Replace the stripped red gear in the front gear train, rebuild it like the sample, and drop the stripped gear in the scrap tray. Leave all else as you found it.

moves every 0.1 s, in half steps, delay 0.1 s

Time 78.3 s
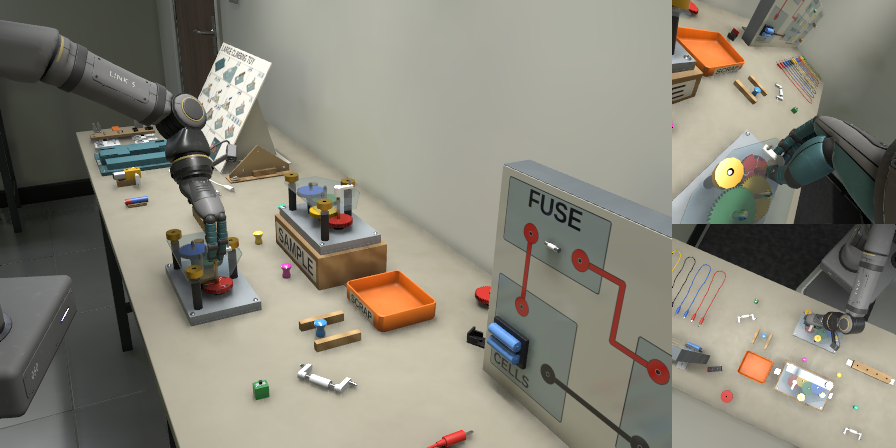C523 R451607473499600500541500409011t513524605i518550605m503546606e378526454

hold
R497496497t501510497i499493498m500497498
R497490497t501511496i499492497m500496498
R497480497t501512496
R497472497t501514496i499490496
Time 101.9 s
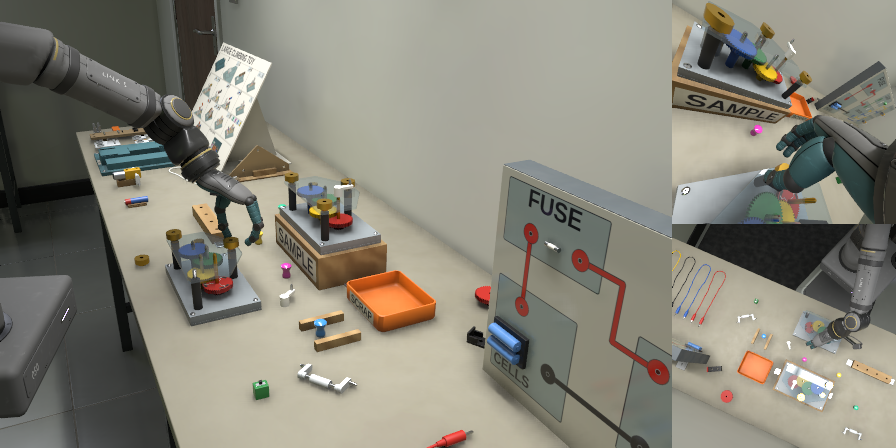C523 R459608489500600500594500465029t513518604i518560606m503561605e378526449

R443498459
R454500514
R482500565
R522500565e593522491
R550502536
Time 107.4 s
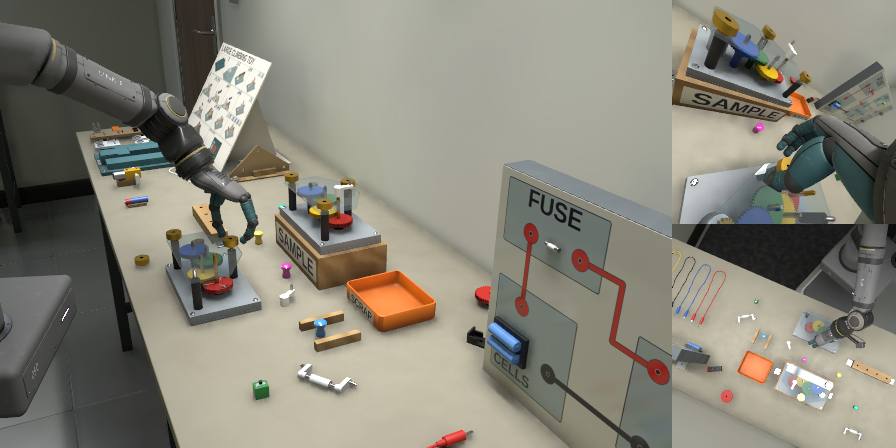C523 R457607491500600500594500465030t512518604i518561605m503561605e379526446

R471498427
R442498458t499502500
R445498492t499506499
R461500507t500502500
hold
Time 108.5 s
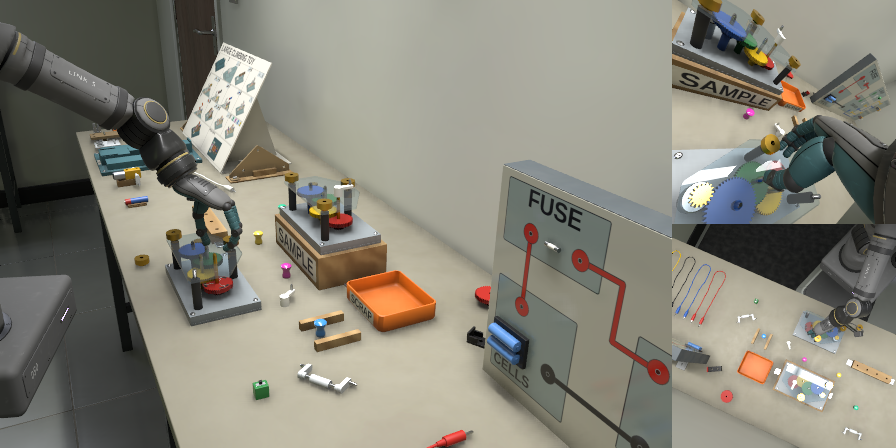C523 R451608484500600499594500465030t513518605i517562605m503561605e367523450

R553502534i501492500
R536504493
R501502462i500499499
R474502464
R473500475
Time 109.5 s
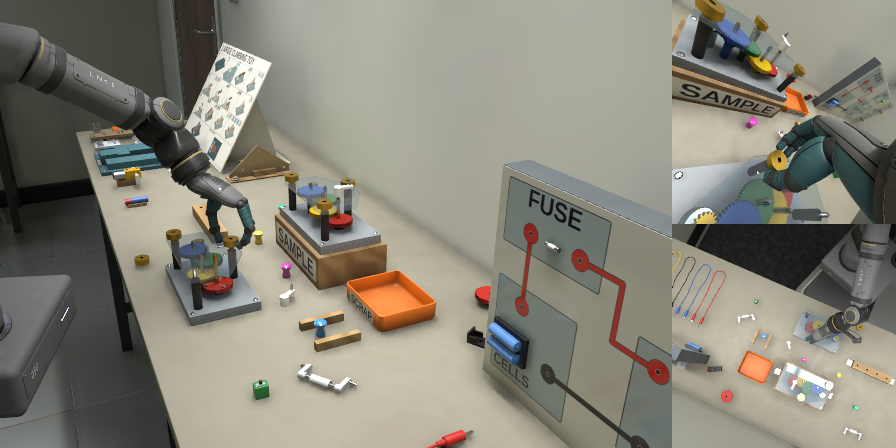C523 R455608487500600500594500465028t513519605i518560605m503560605e375525447

Rt500505500i500496500m500495500
Rt500499500i500496500m500495500
Rt500499500i500501500m500497500
Rt500506498i499497499m500499499
Rt501513497i499495499m500499499
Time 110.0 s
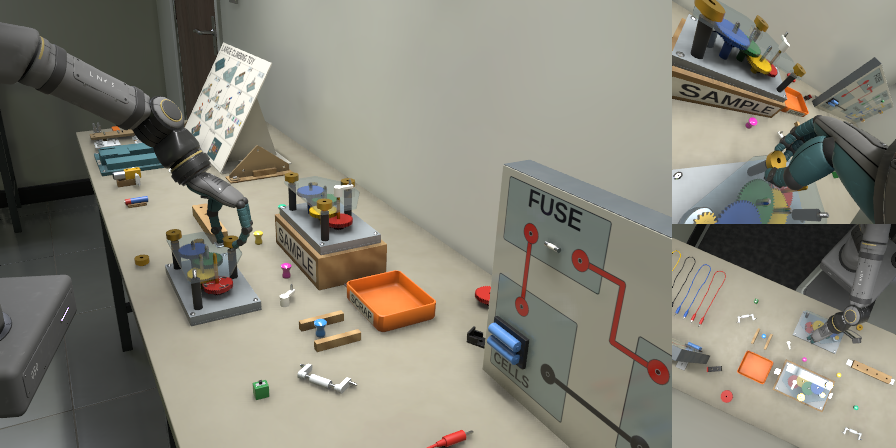C523 R455608487500600500594500465021t513521605i518556605m503553606e375525447

Rt501515496i499493498m500498499
Rt501510498i500494499
R496488495i500493498
R496468495t500510497
R484452509500498500500m500497499
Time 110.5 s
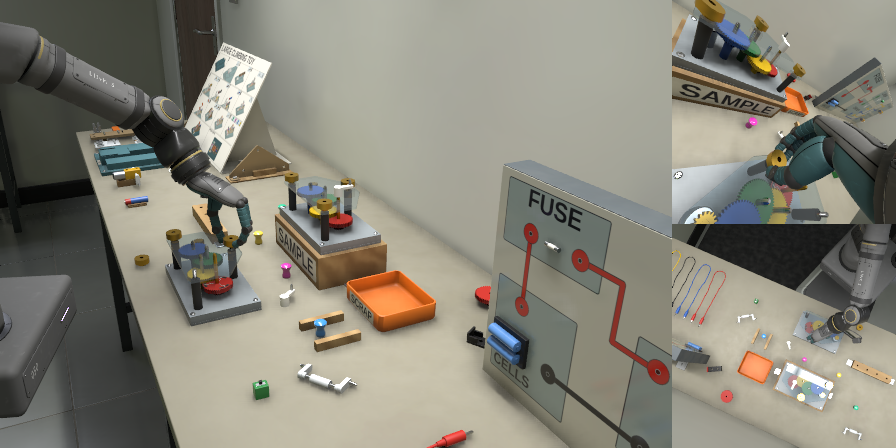C523 R455607487500600500594500465018t513524604i518556605m503554605e375525447

R462448530500494500500
R438462556500490500500t501511497m501496498
R418482576500488500500i500493498
R406504587500488500500i500492498
R403518592500488500500
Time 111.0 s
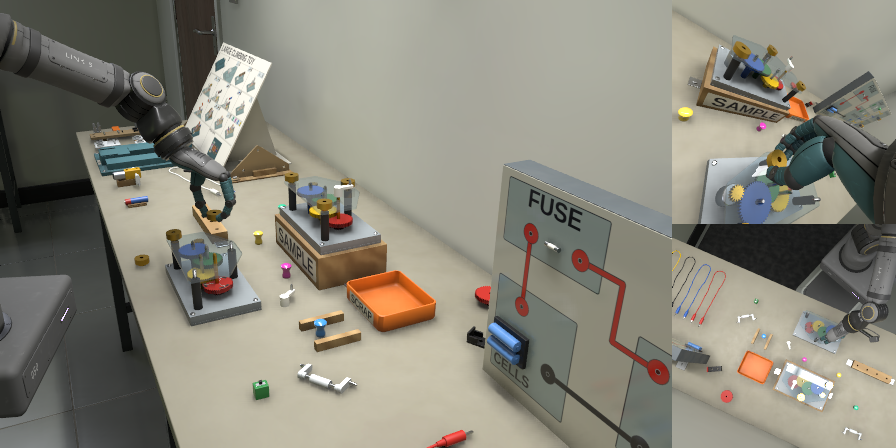C523 R444600499500600499596500471018t512524604i518555605m504554605e364523452

R404534591501488502500t501512497m500496499e576512493
R408548590501488502500e607522498
R416564583503490500500t502513497
R422580578503490500500t502513496i499491497
R438590559500492500500
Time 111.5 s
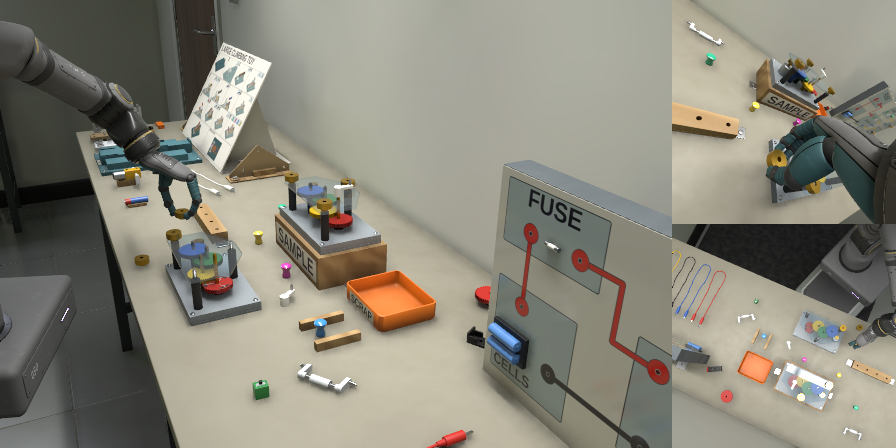C523 R427609517500600500598500478018t513524604i518555605m504554605e375525452

R456592538500492500500
R476578518
R488556505
R494532500
R497516497
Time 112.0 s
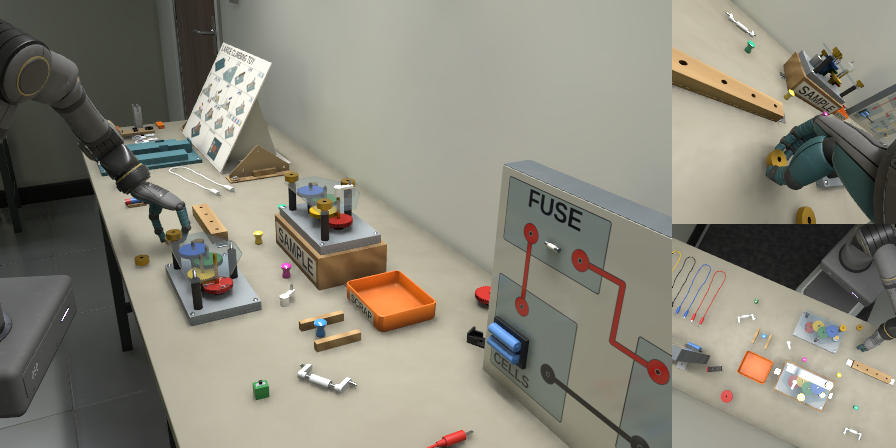C523 R420625524500600499598500482018t513524604i518555605m504554605e390533460

hold
hold
Rt501512497i499492498m500496498
Rt501506499i500496499m500498499
Rt500499500i501500500m500501500
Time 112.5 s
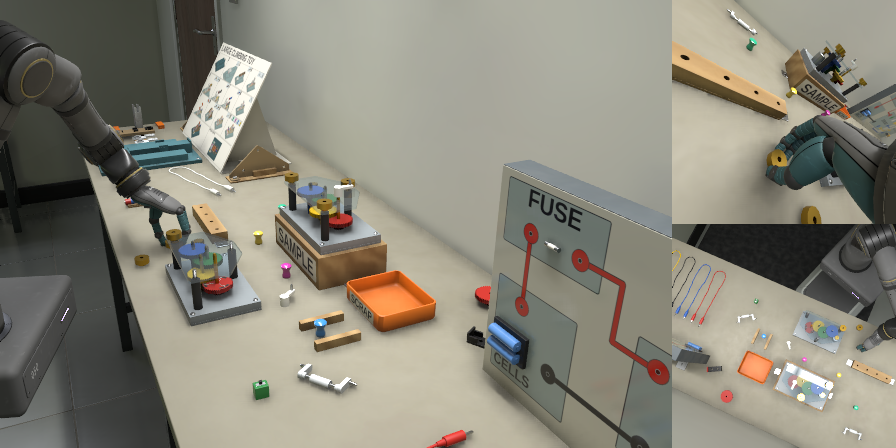C523 R420626524500600500598500482018t513524604i518555605m504554605e390533461

Ri500501500
Rt500499500i500502500m500502500
Rt500499500i500503500m500503500
Rt500497500i500504500m500504500
Rt500493500i500507500m500508500
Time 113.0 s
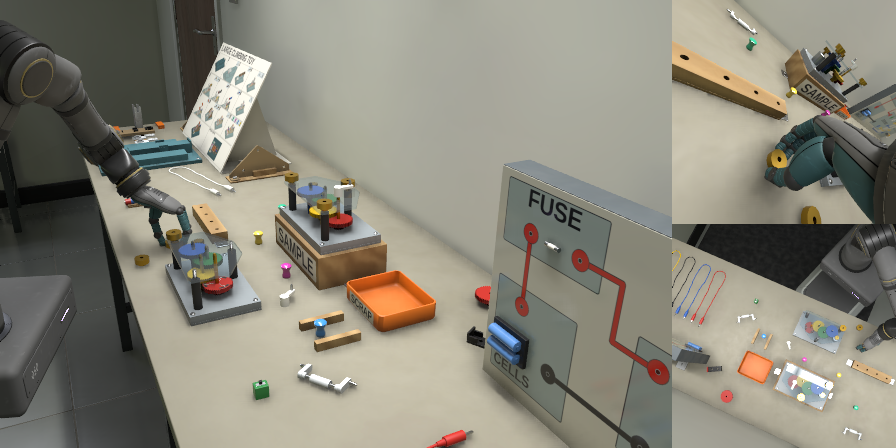C523 R420626524500600500598500482023t513522605i518558605m503556605e390533461

Ri499505500
hold
hold
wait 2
R499488498
R499468498e499498490
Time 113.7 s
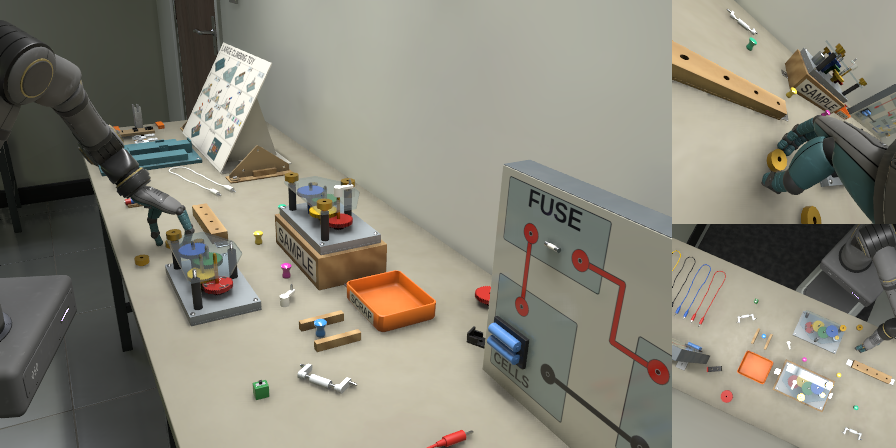C523 R420626524500600500598500482036t513515605i517564605m503564605e390533461

R501440492500502500500e483484478
R503414485500504500500e463474466
R510398465500506500500e434462457
R516394442500510500500
R520408416498512501500
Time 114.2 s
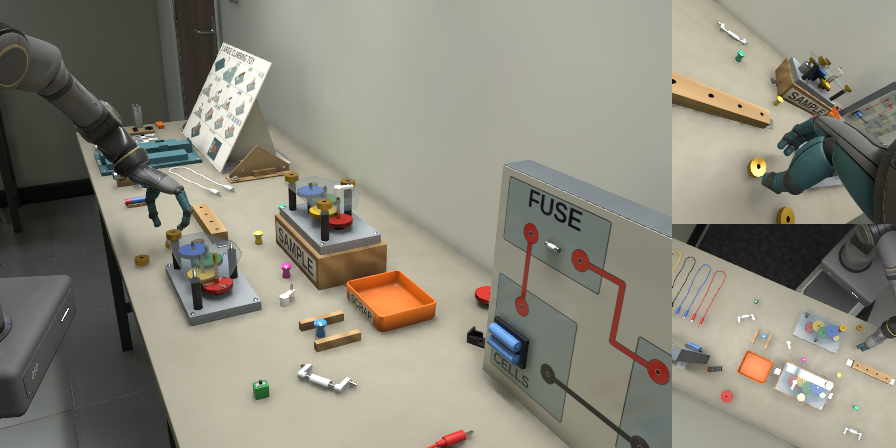C523 R421614522500600500598500480036t513515605i517564605m503564605e383528455

R524432402498514501500e319480511
R527456397500516500500e345500526
R529478393502516499500e404508517
R526504401502516499500e461506504
R517532427500512500500e505500503
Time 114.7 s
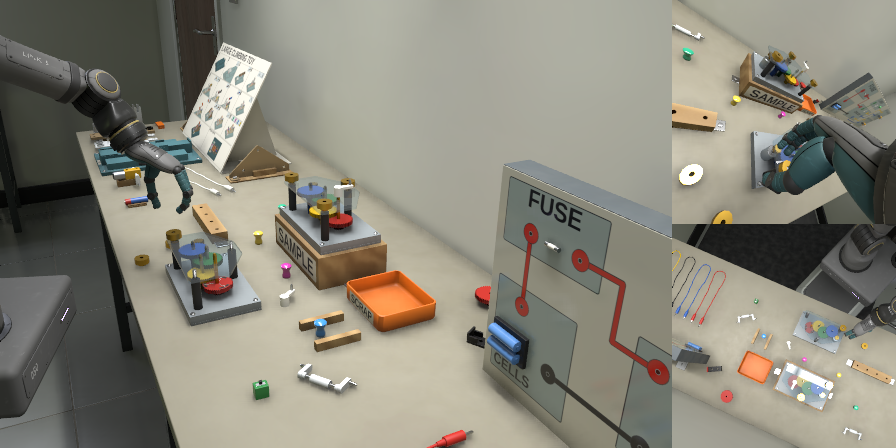C523 R427600504500600500596500471036t513515605i517564605m503564605e348525456

R506546458t500502500i500499500
R500544482t500506500i500497500m500499500
R496532490t500502500i500499500
Rt500503500i500499500
Rt500499500i500499500m500498500
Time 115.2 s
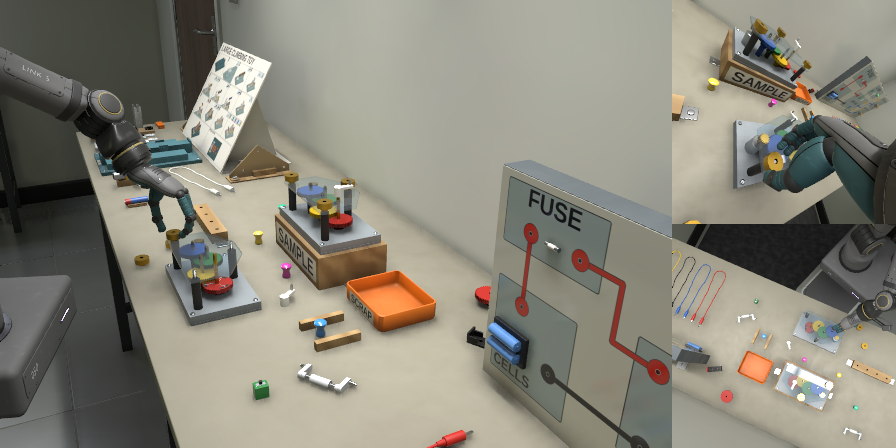C523 R430607496500600500594500466031t513519605i517562605m503563605e348525456

Rm500498500
hold
hold
R490500519
R489500536497502500500
R509498526
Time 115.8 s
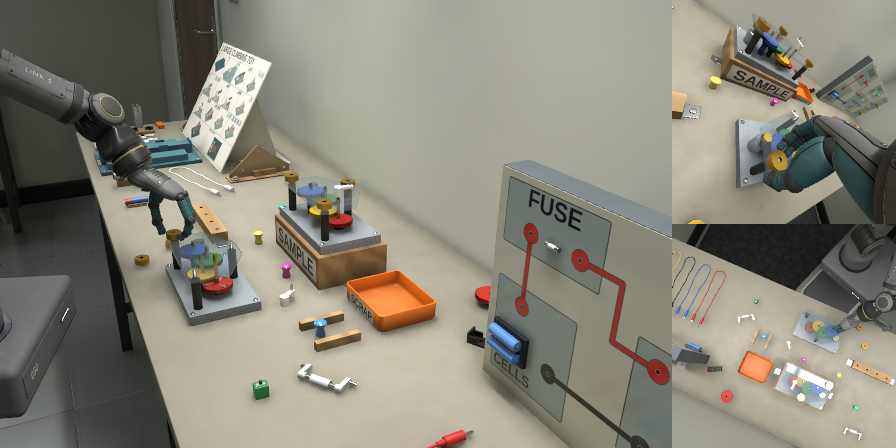C523 R429608497500600500594500466031t513518605i517561605m503561605e349525456

R531496497500500500500
R525498455m500496500
R501500428m500499500
R469498434502500499500
R446496462t495503500
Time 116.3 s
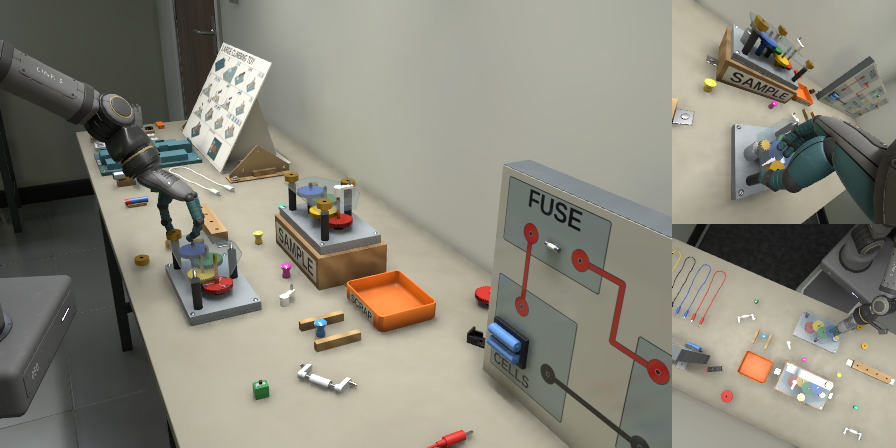C523 R433608494500600499594500465035t518513605i517561605m503561605e353524457

R450498506t494507499
R472500550498500501500t498503499
R510500563t500501500e610482492
R541496541i501496500e640480472
R545498503i501493499e604488468
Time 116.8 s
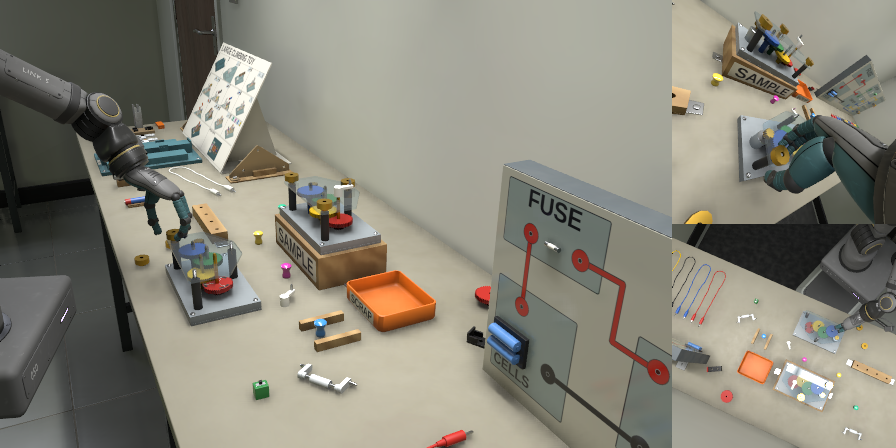C523 R428609498499600498594500465033t512518604i517564606m503565606e348525458

R525496462i501498500m501495499
R499498440m500499500
R480496438
R465496451502500499500
R449498478t494506499
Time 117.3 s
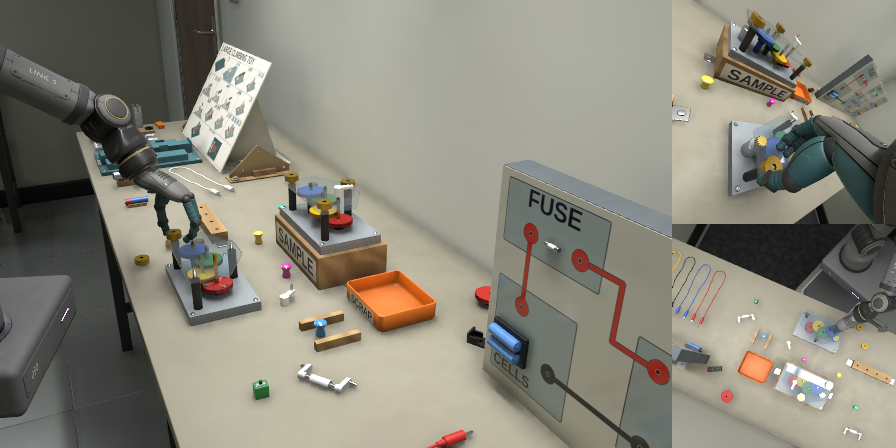C523 R432608493500600500594500465036t517512605i518560605m503561605e349525458

R455498521t496507499i499500500
R479500558497500500500t499502500e540494516
R515500561498500501500e581488520
R543498537t501499500e588488514
R543496495i501494499m501496499e561492500
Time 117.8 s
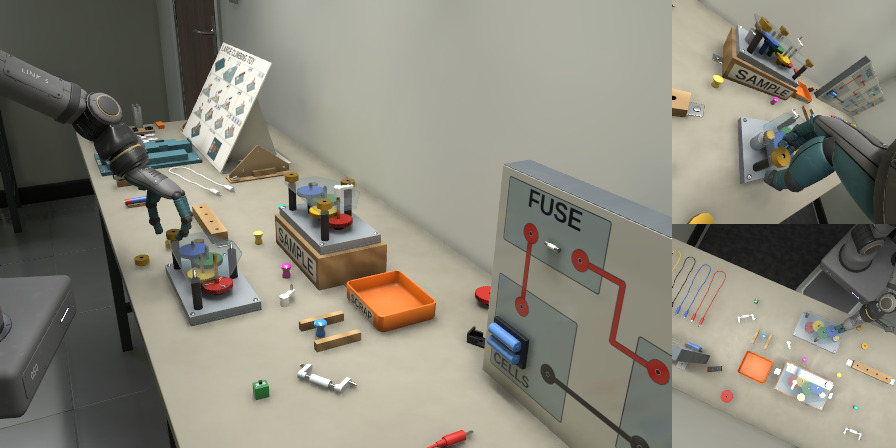C523 R429608499500600498594500465033t512519605i517563606m502565606e346526460

R522496452i501498500e509498495
R492498430
R465498441i500501500
R446498468
R454498514t495507499
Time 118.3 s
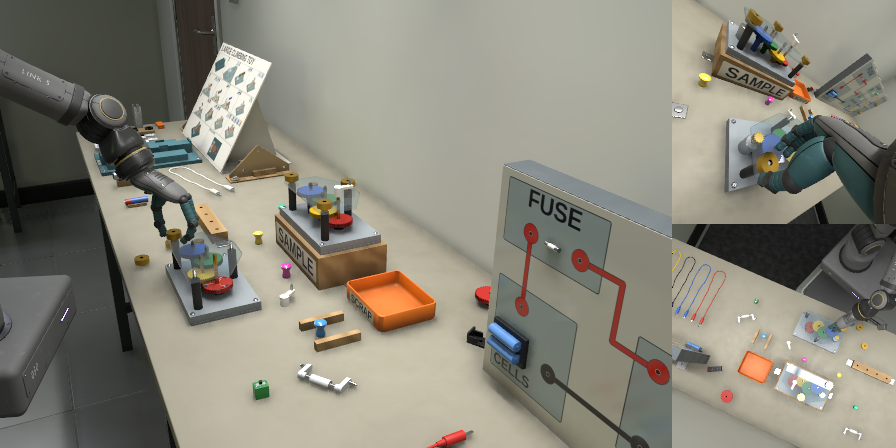C523 R431608492500600500594500465033t515514605i518560605m503561605e345526460

R479500558t498503500e527498522
R517500562t500501500
R544498536i501495500
R539498487i500495500e546494508
R515498434i500499500e490500495
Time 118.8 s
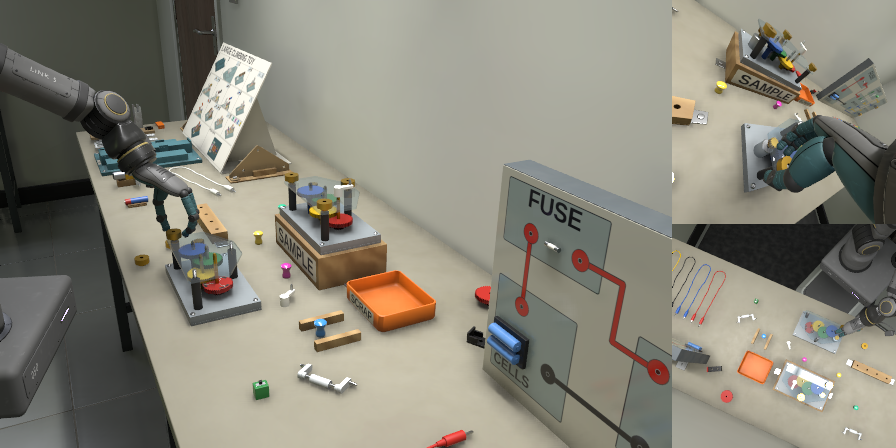C523 R432608500500600499594500465030t513519605i518561605m503562605e347526462

R476498426e451508489
R447498454
R448498500
R475500553t497503499
R511500565500500500500t499501500
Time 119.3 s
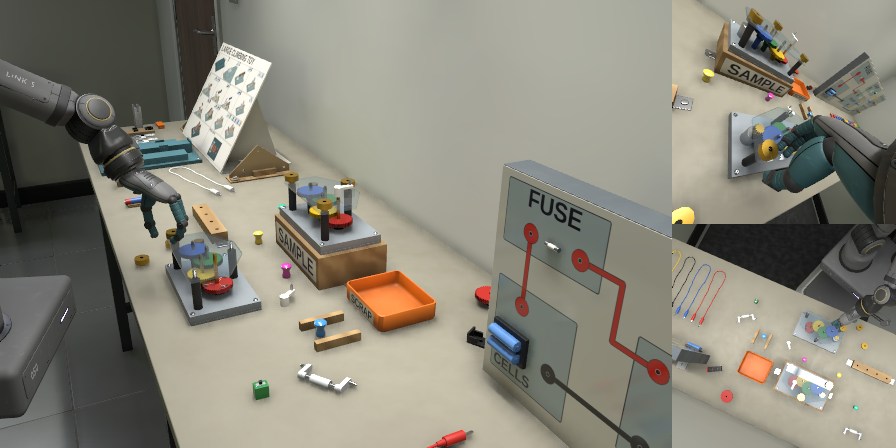C523 R427608493500600500594500465031t513518605i518562605m503561605e339528461

R542500540
R542498493i500494499
R517498437i500498500
R480498425
R447498454i500501500
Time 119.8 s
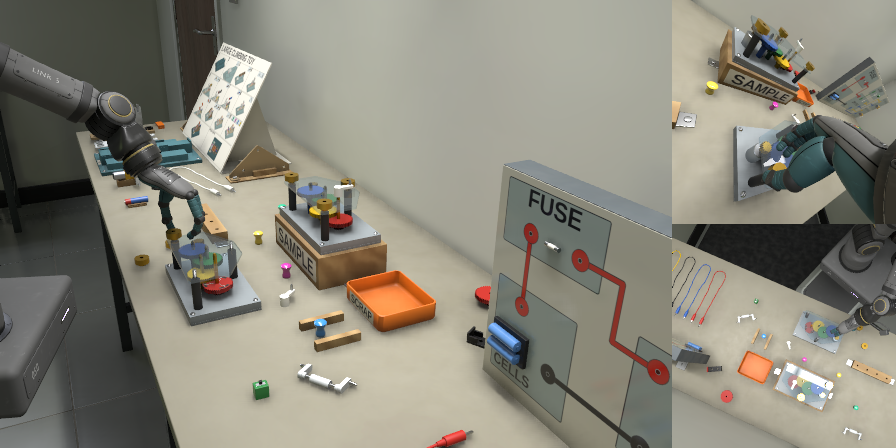C523 R433608496500600500594500465033t517515605i518560605m503561605e348526462

R448498500
R475500553
R512500563
R544498539i501495500e578488525
R542498493i501494500e552490508
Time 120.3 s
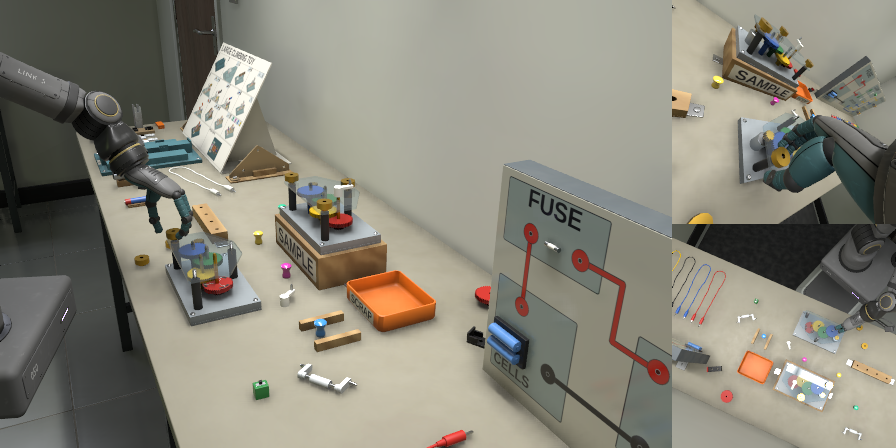C523 R429608499500600499594500465033t512518605i517563605m503565606e343527462

R516498436i500498500e504496489
R478500426e463502479
R445498452i500501500
R448498500
R475500553
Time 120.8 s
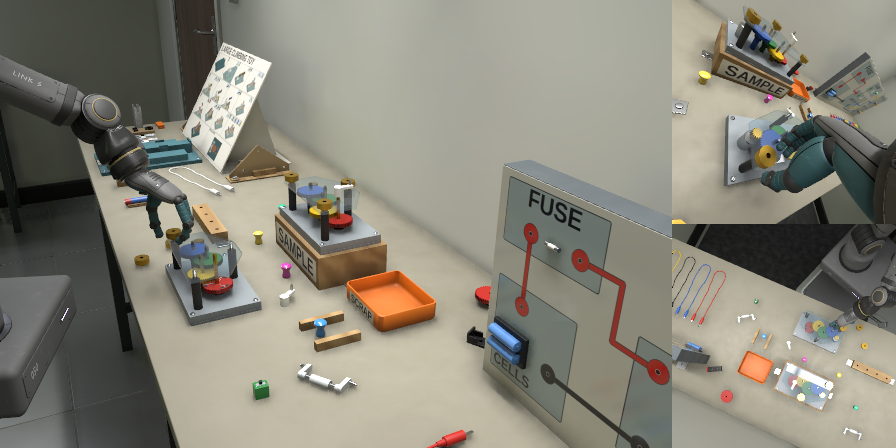C523 R427608492500600500594500465030t513517605i518560605m503561605e339528460

R512500563
R542498540
R542498493i500494500e550492509
R517498437i500498500e500498494
R480498425e457506487
